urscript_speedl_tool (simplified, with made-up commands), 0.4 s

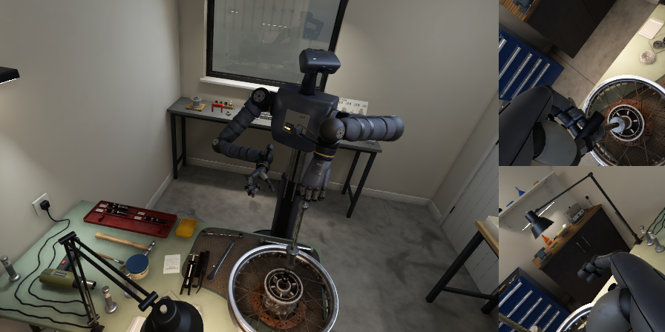R 132 714 920, 38 26 -89, -92 0 -39, 75, tips 15 2 124, 24 92 126, 6 92 125, -10 41 65, -22 39 59. L 247 542 710, 15 94 30, 41 -34 85, 9, tips 18 -38 123, 20 -64 125, 3 -60 125, -12 -54 120, -28 -58 110. Base. Camera 1157, 6 54 84, 99 -11 0

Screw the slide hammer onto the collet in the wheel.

right: speedl(in_tool([0.000, 0.000, 0.000, 0.00, 0.00, 0.00]), a=5)
right: rq_move(57)
right: set_thumb([0.000, 0.000, 0.000])
right: set_index([0.000, 0.000, 0.000])
right: set_middle([0.000, 0.000, 0.000])
right: set_ring([0.000, 0.000, 0.000])
right: set_little([0.000, 0.000, 0.000])
left: speedl(in_tool([-0.001, 0.000, 0.000, 0.00, -0.04, 0.09]), a=5)
left: rq_move(255)
left: set_thumb([-0.001, 0.004, 0.005])
left: set_index([0.000, 0.000, 0.000])
left: set_middle([0.000, 0.000, 0.000])
left: set_ring([0.000, 0.000, 0.000])
left: set_little([0.000, 0.000, 0.000])
set_base([0.000, 0.000, 0.000])
